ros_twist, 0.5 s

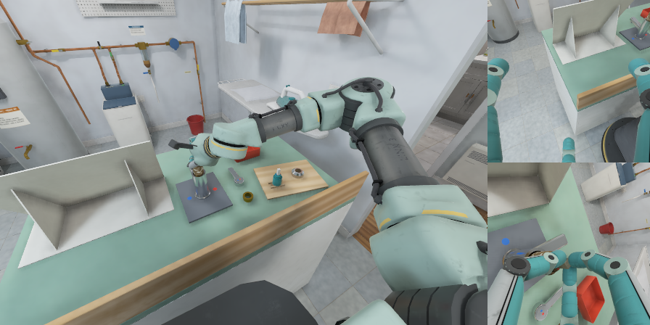R 612 -99 194, 76 24 -60, 55 -74 40, 6, tips 0 -12 146, 7 4 143, -10 7 146. L 212 502 330, 82 -26 -51, -4 -92 40, 142, tips 0 82 147, 71 -41 147, -71 -41 147. Base. Head -25 39. Camera 103 -35 555, 71 -33 -63, -42 -91 0

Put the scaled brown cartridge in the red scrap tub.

right_twist: {linear: {x: 0.000, y: 0.001, z: 0.022}, angular: {x: 0.00, y: 0.00, z: 0.00}}
right_gripper: {position: 0.000}
right_thumb: {thumb_x: 0.000, thumb_y: 0.000, thumb_z: 0.000}
right_index: {index_x: 0.000, index_y: 0.000, index_z: 0.000}
right_middle: {middle_x: -0.002, middle_y: -0.002, middle_z: 0.000}
left_twist: {linear: {x: 0.000, y: 0.000, z: 0.000}, angular: {x: 0.00, y: 0.00, z: 0.00}}
left_gripper: {position: 0.142}
left_thumb: {thumb_x: 0.000, thumb_y: 0.000, thumb_z: 0.000}
left_index: {index_x: 0.000, index_y: 0.000, index_z: 0.000}
left_middle: {middle_x: 0.000, middle_y: 0.000, middle_z: 0.000}
cmd_vel: {linear: {x: 0.000, y: 0.000}, angular: {z: 0.000}}
head: {pan: 0.00, tilt: 0.00}
